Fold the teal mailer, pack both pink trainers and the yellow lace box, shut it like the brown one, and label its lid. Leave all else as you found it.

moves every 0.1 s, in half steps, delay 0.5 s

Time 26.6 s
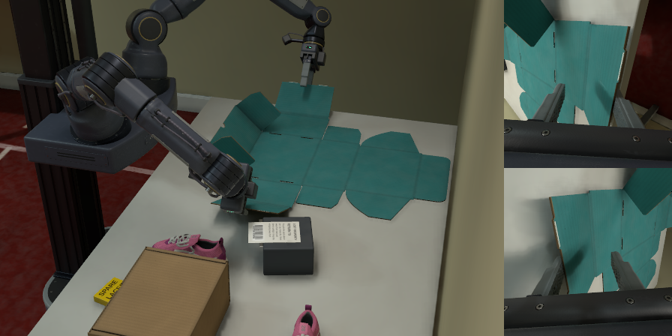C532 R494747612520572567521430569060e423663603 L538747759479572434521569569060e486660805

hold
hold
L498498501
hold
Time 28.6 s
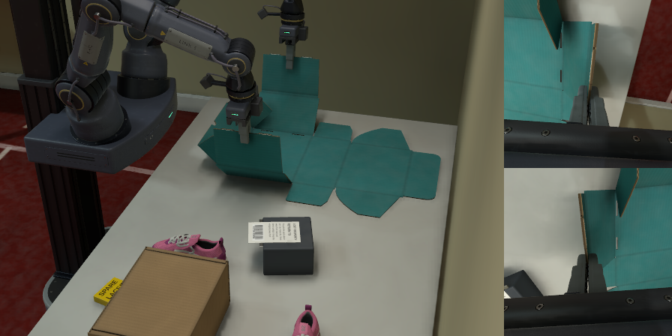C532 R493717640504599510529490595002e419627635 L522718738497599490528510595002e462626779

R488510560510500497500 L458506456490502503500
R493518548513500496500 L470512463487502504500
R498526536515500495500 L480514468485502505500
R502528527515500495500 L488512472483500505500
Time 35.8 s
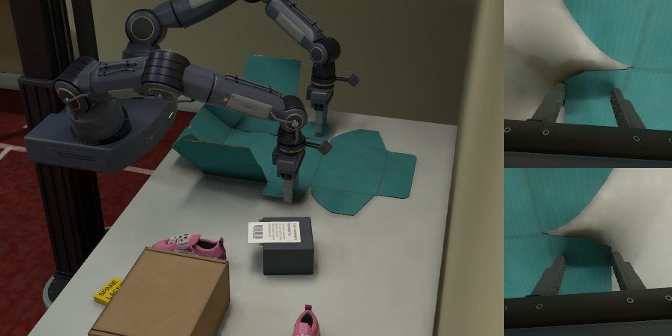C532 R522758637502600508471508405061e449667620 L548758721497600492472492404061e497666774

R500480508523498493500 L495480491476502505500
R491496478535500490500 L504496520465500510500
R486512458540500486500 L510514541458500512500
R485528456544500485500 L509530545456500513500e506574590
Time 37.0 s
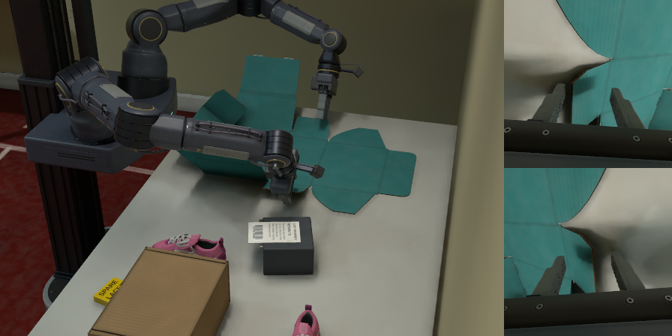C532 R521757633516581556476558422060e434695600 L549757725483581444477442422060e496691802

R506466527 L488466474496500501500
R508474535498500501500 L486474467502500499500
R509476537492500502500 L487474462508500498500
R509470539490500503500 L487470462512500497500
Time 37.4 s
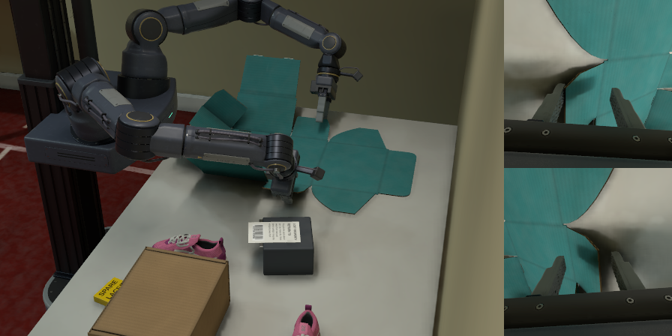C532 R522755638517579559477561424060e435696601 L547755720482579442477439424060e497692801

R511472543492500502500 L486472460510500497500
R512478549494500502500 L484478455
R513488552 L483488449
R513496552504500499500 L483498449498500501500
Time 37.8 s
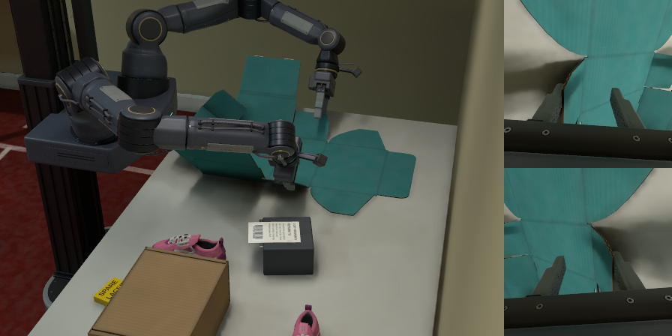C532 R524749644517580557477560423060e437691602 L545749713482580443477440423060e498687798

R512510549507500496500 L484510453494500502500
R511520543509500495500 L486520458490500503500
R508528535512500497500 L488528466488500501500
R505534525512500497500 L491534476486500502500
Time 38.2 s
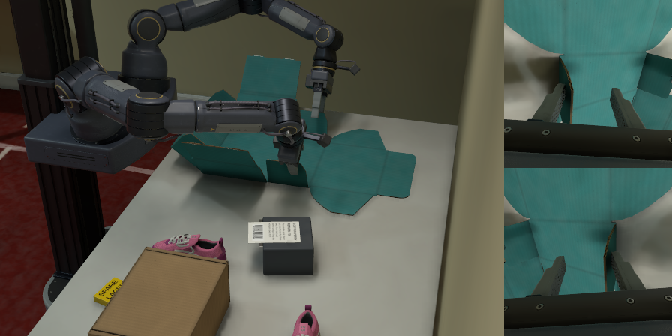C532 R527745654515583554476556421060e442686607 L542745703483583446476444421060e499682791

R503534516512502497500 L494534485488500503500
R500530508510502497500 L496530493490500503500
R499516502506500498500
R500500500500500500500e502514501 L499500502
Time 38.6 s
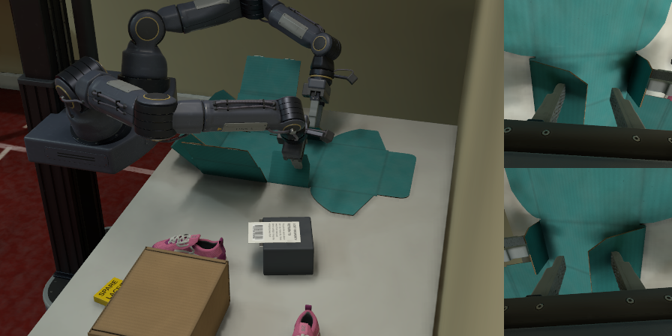C532 R530748663517579559477561424060e445690608 L539749694482579442477439424059e501686788

R499480496488500503500e511480509 L499478504510498497500
R495466491477500507500 L501466510523500493500e500452479
R491462484467500510500 L503464518535500490500
R491470476458500512500 L505472525542500488500
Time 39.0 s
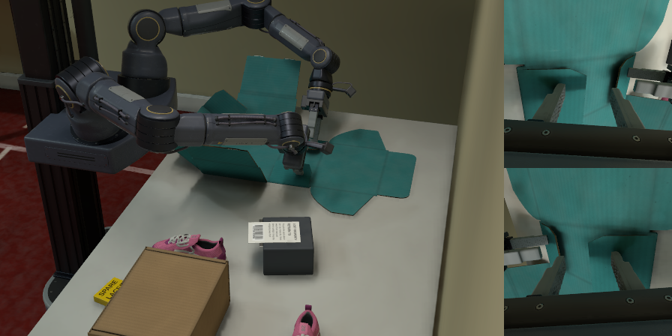C532 R531754666519574564478567429060e445697608 L539755692481575436478433429059e501693788

R489482470452498514500 L507480531548500486500
R487494462448498515500 L510494541552500485500
R481504443446500516500 L517504558554500484500
R478508432450502515500 L520510569550500485500
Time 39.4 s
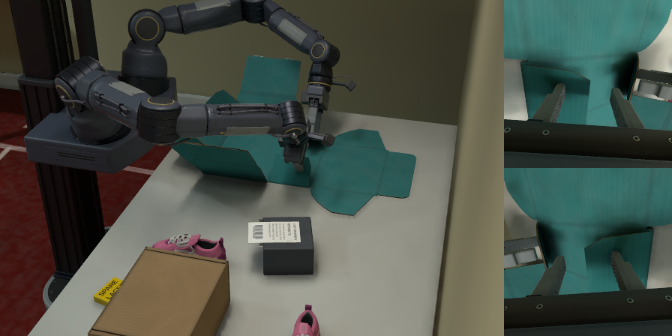C532 R530749663515584552475554420060e447688610 L539749694484584448476446420060e501684785

R484506453467500510500 L512506549533500490500
R494502485 L503500518
R498500499
hold
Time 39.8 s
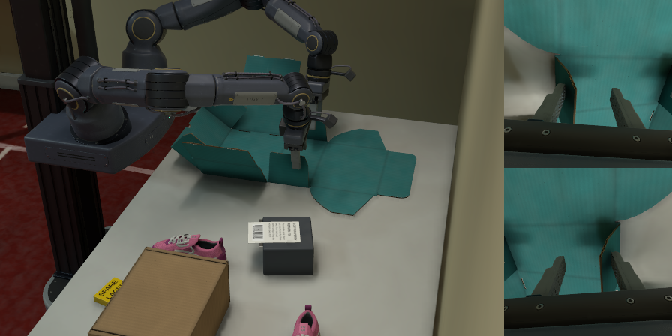C532 R527748655505598518472518406060e452674619 L542748703494598482472482406060e499671774

hold
hold
hold
hold
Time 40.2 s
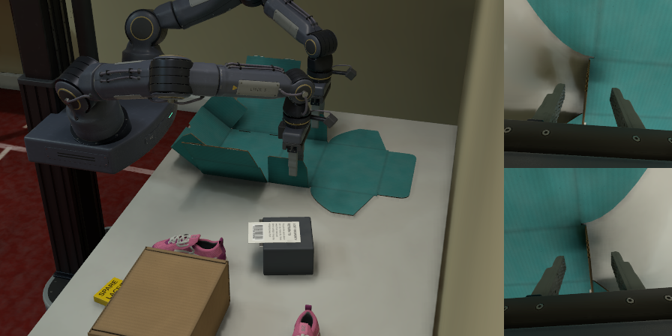C532 R525749648500600503471503404060e453671622 L544749709499600497472497404060e498668771

hold
R496500501499500498460 L498498501500500500490
R496500501499500498460
R498498501500500500460
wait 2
R498498501500500500460
R498498501500500500470
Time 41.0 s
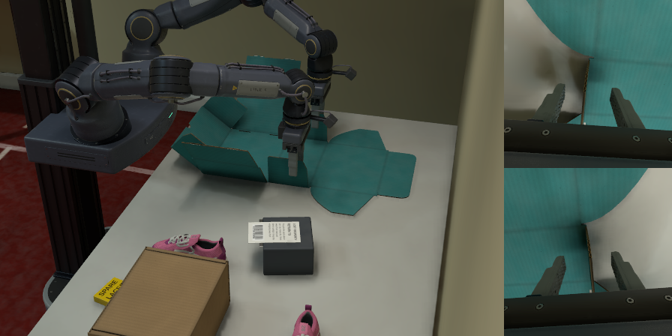C532 R525749648501600503471503404060e452671622 L544749709499600497472496404060e498668771

hold
hold
hold
hold
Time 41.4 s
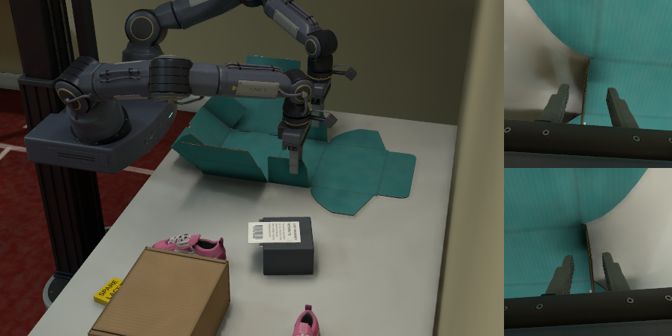C532 R525749648501600503471503404023e453671622 L544749709499600497471496404050e498668771

hold
R496496501499500496500 L495498504498500499500
R492494502495500491500 L490494507494500500500
R485486505492500481500 L484488509494502500500
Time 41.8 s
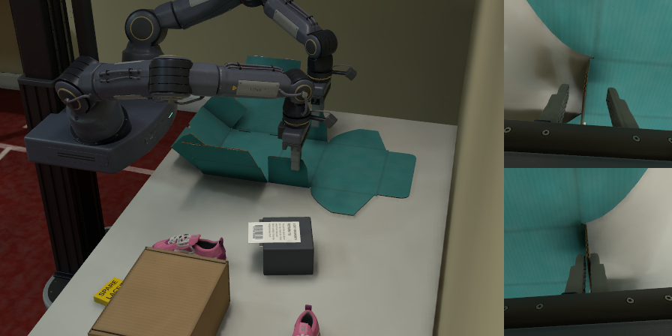C532 R525749648501600503471504404002e453671622 L544749709499600497471496404050e498668771

R479478506488500468500e453454474 L474484510498502499500
R471472509484500455500 L464480511499502496500
R464470511482500447500 L458480512498504494500
R458474512482500445500e438424504 L456484513498504494500
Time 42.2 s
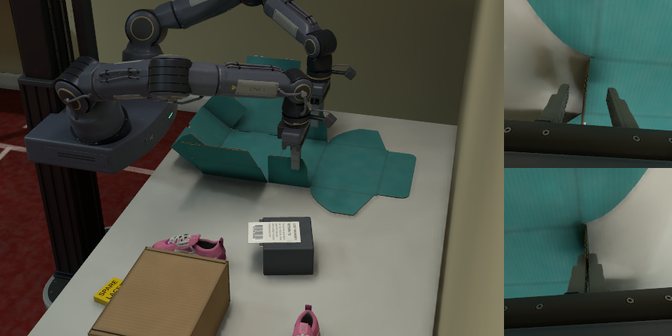C532 R525748649504600502471503404002e451670621 L543748710499600495471494404050e498668773

R458480514483500449500e455438516 L460490512500504494500
R458486514484500453500e474458516 L464496511500502494500
R460490514484498455500e490488501 L467498510500502494500
R460494514484498455500e506520486 L469500507501502496500e491488513
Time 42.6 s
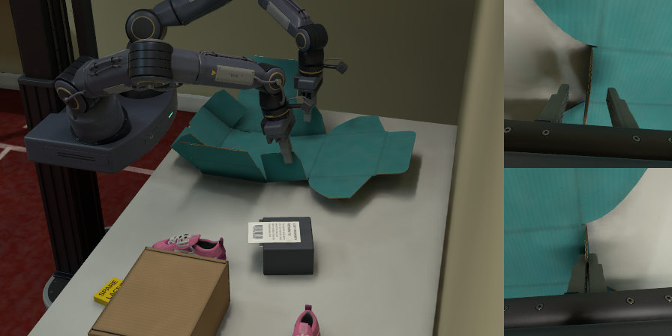C532 R519743650533594491471501404002e439655618 L536745712501600493469494405050e495661779

R464496513488500458500 L470502505505496494500e492490502
R472500510490500465500 L476502503507490494500
R483502507494500479500 L485502500505492496500
L494500500
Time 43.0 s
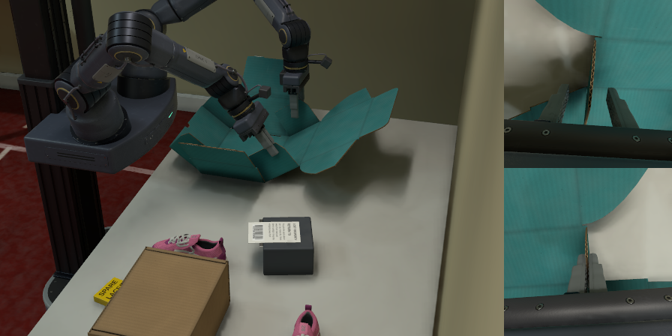C532 R511739653564574480471500404002e432646620 L529743714506600493467495406050e491656783

R500502500
hold
L498498501500500500460
L496498501501500504460
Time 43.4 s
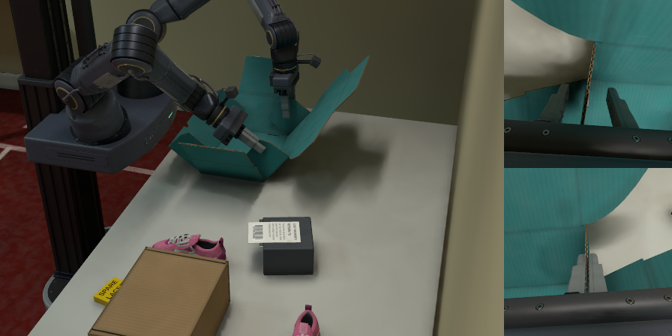C532 R504739655581554476471500404002e436654617 L524744715510599496471499404050e489653782

L492498500502500508460
L494498500502500506460
L496498501501500502473
hold
hold
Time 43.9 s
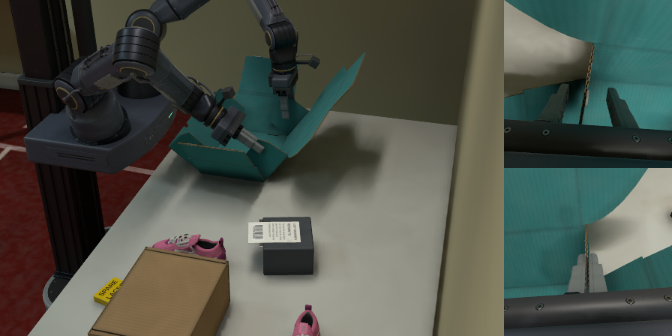C532 R504739655581554476471500404002e436654617 L524744715509600497471500404041e490653782

hold
hold
hold
R500502500499502498540
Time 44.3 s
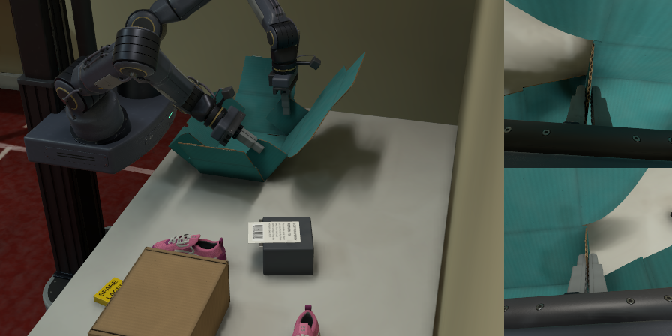C532 R504739655581554476471500404002e436654617 L523744715506600498471500404002e490654782

R500502500499502498540 L498500501500500500500
R502502499500500500540
R502502499500500500540
R502502499500500500540
R500502500499500498540
R501500498499500498540
R499498498500502500538
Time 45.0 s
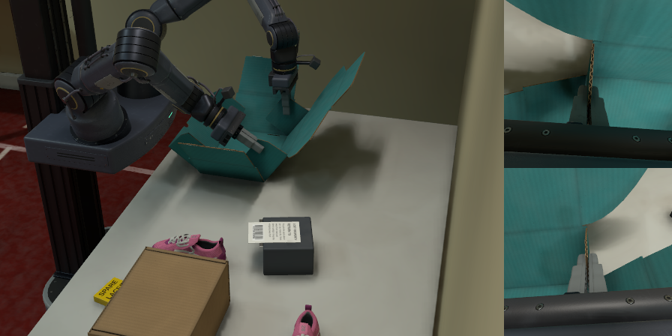C532 R504739655581553475471500404002e436654617 L523744715506600498471500404002e490654782

hold
hold
hold
hold
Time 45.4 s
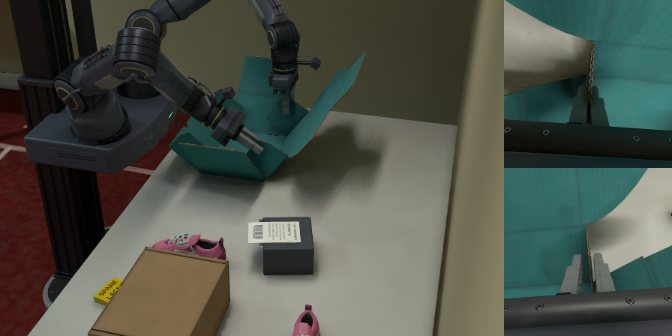C532 R504739656581553476472500404029e436654616 L523744715505600498471500404002e490654782

R499500504501498502500
R503502516502498508500
R502504527506498519500 L496500501499500496500
R495506533511496536500 L492500502496500487500
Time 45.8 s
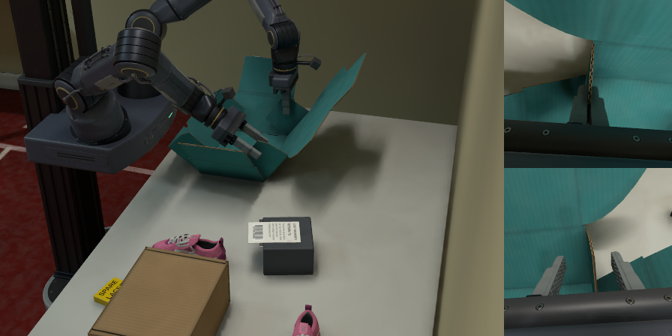C532 R505739655581553475471500404060e436654617 L523744715505600498471500404002e490654782

R484508532514496546500 L485502505493500475500
R472508525514498546500e478462519 L478504509489500464500
R463510517514498546500 L474506510489500455500
R462512511512500547500 L472510510489500457500
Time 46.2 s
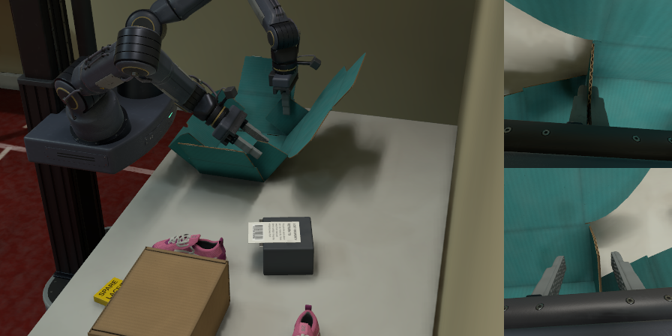C532 R505740658577559477472500404060e437652619 L523744715506600498471500404002e490654782

R461494509512504540500 L475508507490502467500
R451446510512514526500 L484506503495502483500
R438414508515534510500
R428424503523566506500
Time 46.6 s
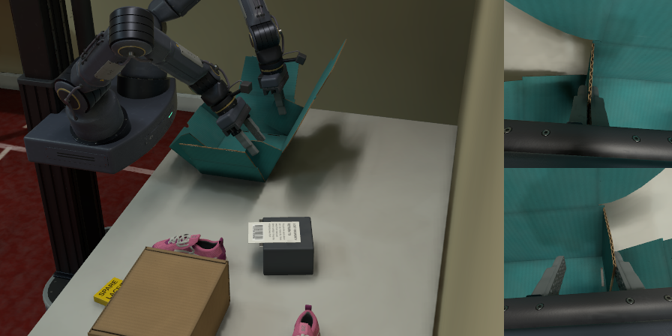C532 R500742663553584486474501404060e432643623 L519745716531595491472500404002e483644784

R422446496529590508500 L498500501500500500500
R420460497532600509500
R418468499530600510500
R411474503528602509500
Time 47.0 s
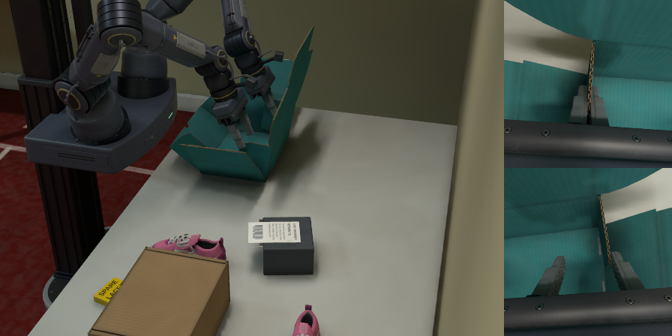C532 R490732665535593490462505408060e422635626 L516746717545588486471500404002e480641782

R404484507526602509500
R394498515522604510500
R391510520519604513500
R389520520517604514500
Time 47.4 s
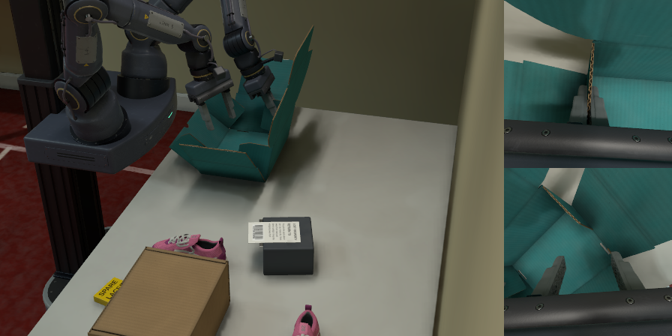C532 R474723665523597492412517457060e405626632 L515746717545588486471500404002e480641782

R406540513514600513500
R434576501510596514500
R464588492508578512500e588520445
R484554494504542507500
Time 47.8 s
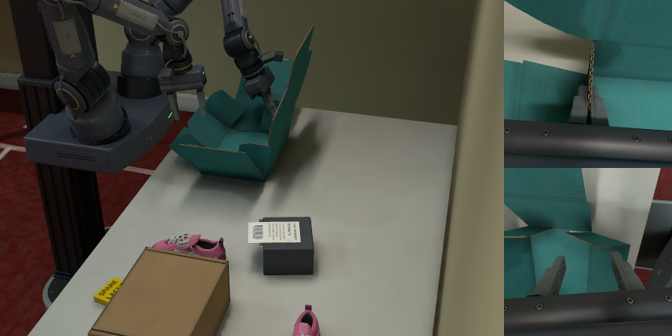C532 R452721668512599496406512533060e388620641 L515746717545588486471500404002e480641782

R492516500
R496500501
hold
R499506498
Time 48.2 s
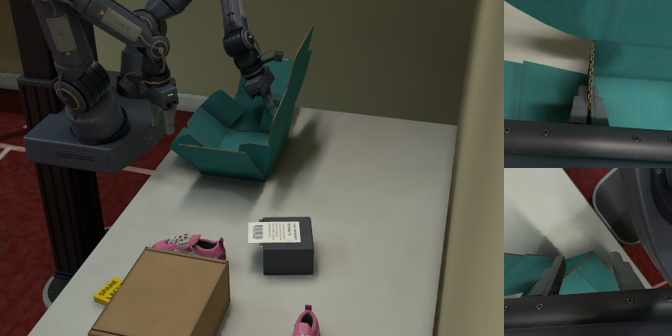C532 R438735669501600500448501585060e393621638 L515746717544589487471500404002e480641782

R503526495
R505546494500498500500 L500500500500498500500
R503556497 L499500498500496500500
R504550505 L499500498501496498500
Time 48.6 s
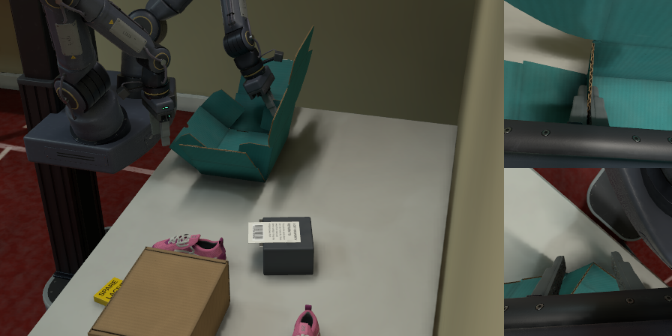C532 R437738669500600500453500588060e395621636 L515746717544589486471500404002e480641782

R517528522 L499500498499496498500
R531504535
R539490534 L500500500499498498500
R538482524 L500500500499496498500
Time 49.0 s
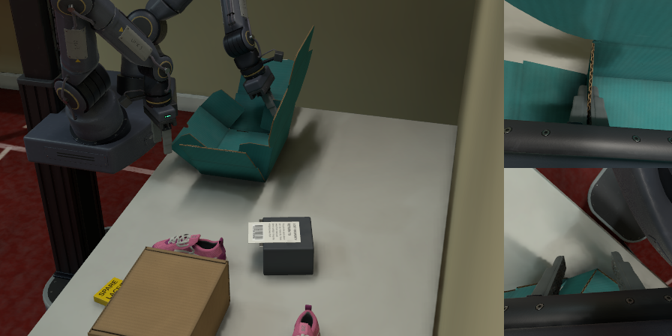C532 R438746668500600500452499588060e407626631 L515746717544589487472500404002e480641781

R536474510
R535468498 L499500498500496500500
R535470490
R536474487 L497500497500498500500
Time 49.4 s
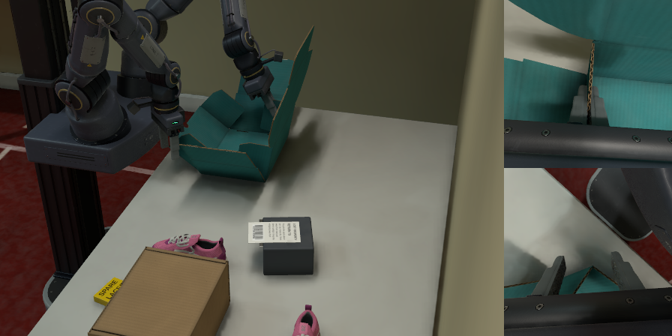C532 R444749674500600500452500588060e419629632 L515746717545589488474500403002e480641781

R538478489e500508487 L497500497500498500500
R540482488 L498500499499498498500
R540486488 L496502499498498492500
R543488489 L492504500496500487500
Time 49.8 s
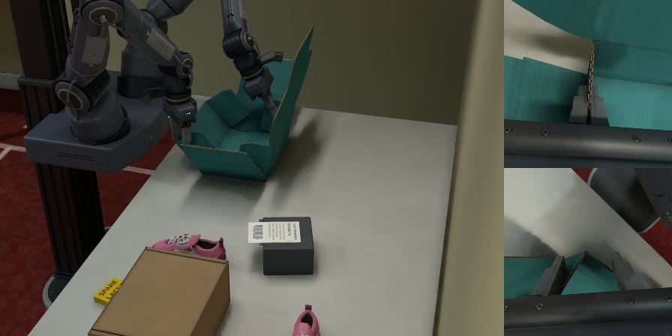C532 R452743674500600500452499588060e417629631 L515746717546588490477501403002e481641780

R543492489 L488506501497502482500
R539496491 L486508502494502481500
R521498494 L486508502495500483500
L490504501497500488500
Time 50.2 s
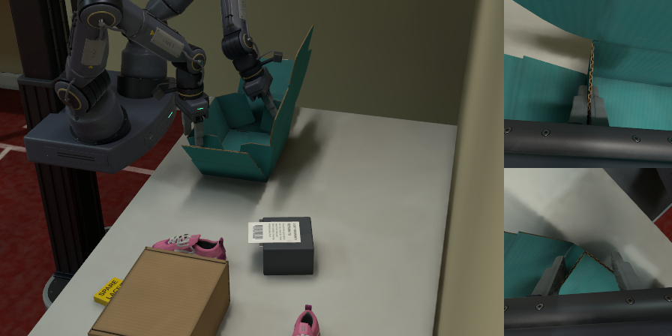C532 R461739671500600501452499588060e418631629 L515746717548587491480501402002e481641779

L493504498
hold
hold
R499500496499494498500 L502500499501502502500
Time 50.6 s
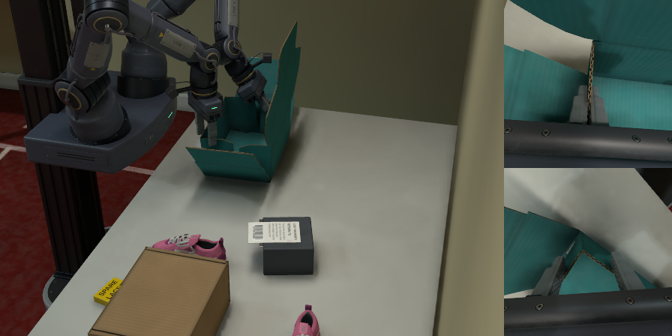C532 R468738669499600500452499588060e421633628 L513747717558581489480500402002e482642777

R499500490499488498500 L508496500501500512500
R503498489 L508496498502500514500
R511498495 L504498499
R514498498
R510498499500500500500 L498502501499500498500
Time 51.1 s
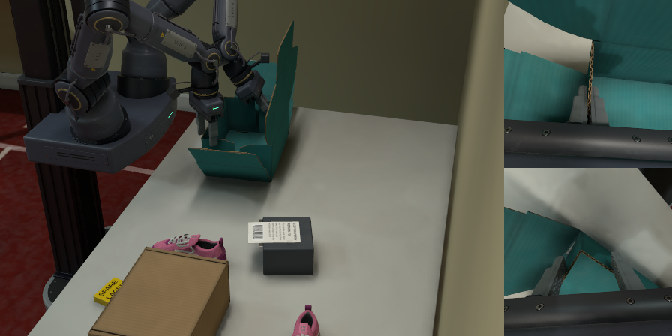C532 R468738669500600500451500587060e421633628 L513747718558581489480500402002e482642777

R506498500 L494504502500500492500
L490506501499500488500
L490506501498500486500
L492504500497500488500
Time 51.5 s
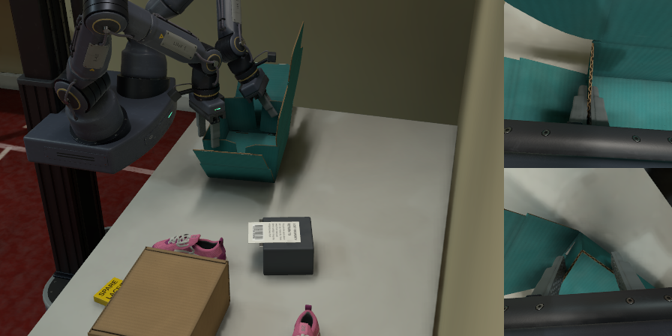C532 R470738667500600500447500585060e421633627 L514746717552585490481500402002e481640778

L493504498
hold
hold
R470500505502528499540
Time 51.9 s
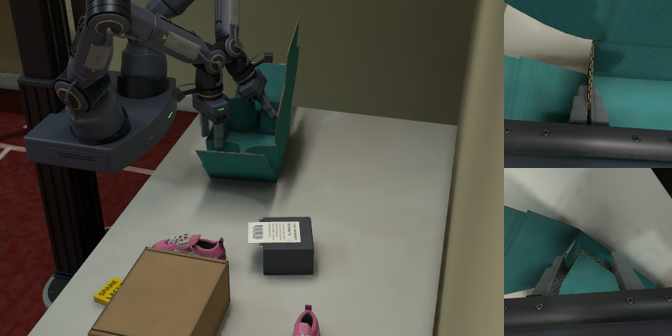C532 R471738667500600500447500585060e422634627 L513747718558581489481500402002e482641776

R443502511502554499540
R445502527500566500540
R470502546500570500540
R501500560500566500533
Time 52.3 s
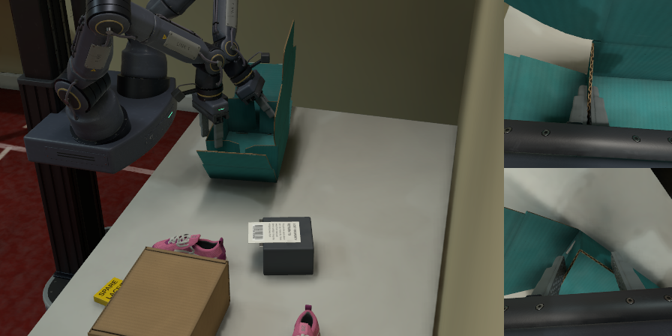C532 R471738667500600500447500585060e422634627 L513747718558581489482500402002e482642776

R523500564500558500500e551508531 L503504503500498492500
R531498541500534500500 L509500502501494502500
R531498512500512500500 L513498502503490512500
R524498497 L512496499503490512500
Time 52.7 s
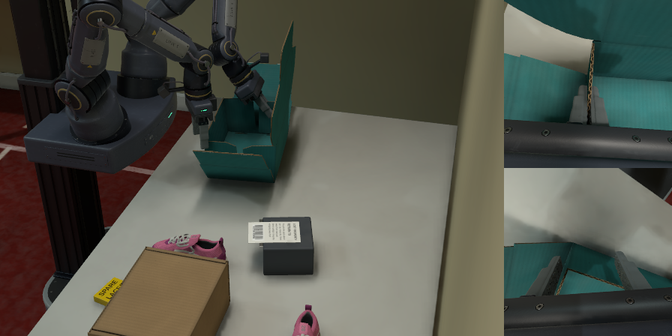C532 R462739671500600501483500598084e418629633 L512747717558581489481500402002e482642776

R516498497 L503498497500494508500
R510498499
R510498499 L496502501500498500500
R506500500 L492504500500498492500
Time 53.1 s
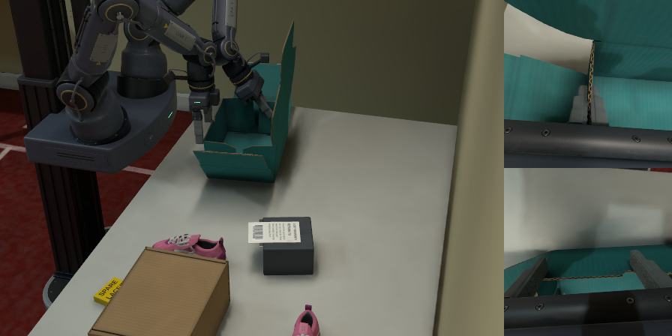C532 R467739681500600500516500599109e426630637 L513747718556582491484500401002e481641776

L488506501498498486500
L488506501498500486500
L489504499499500490500
L493504498498500494500
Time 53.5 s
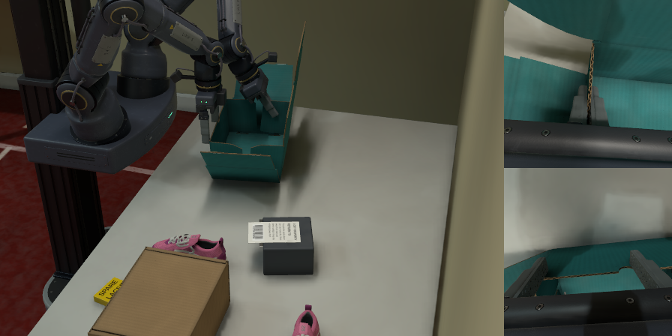C532 R470739680500600500516500599109e427631637 L515746717553585494488500401002e481641775

hold
hold
R491462492500502500466
R484428480502502499500
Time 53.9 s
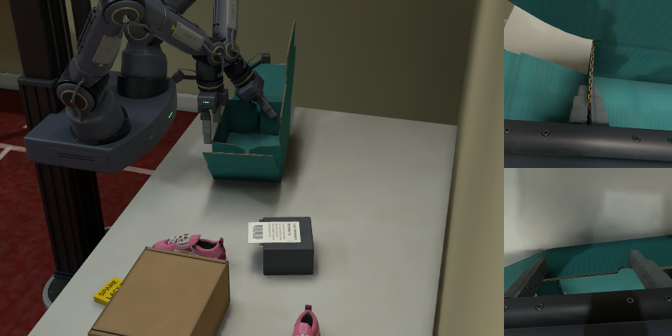C532 R471739680500600500516500599109e428631637 L513747718560580494489500401002e482642773

R488420451506500498500
R503436426512498499500
R518446405516498499500 L498504501
R525452393518498499500
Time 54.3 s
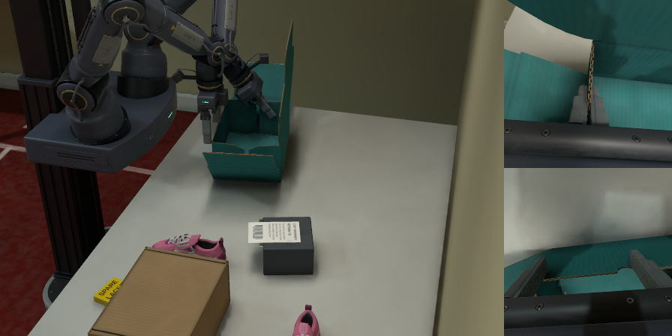C532 R471738680500600500516500599110e425630636 L513747718560580494490500401002e482642773

R526456390520498498500
R526462392520498496500
R527474388520498496500e496524459
R527488388520498496500
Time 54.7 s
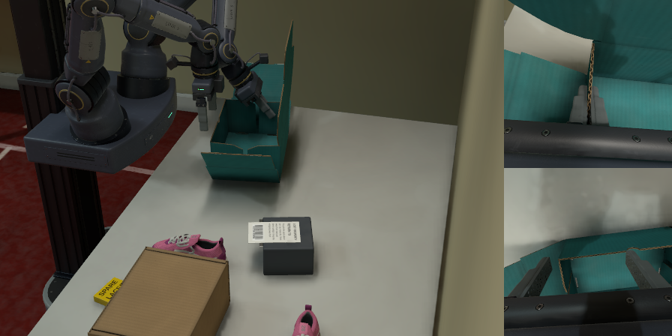C532 R470723668501600507516493598084e407625632 L513747717560580493489500401002e482642773

R529504385520498496500
R527514388520498498500
R526522390522498498500
R527528394524500495500
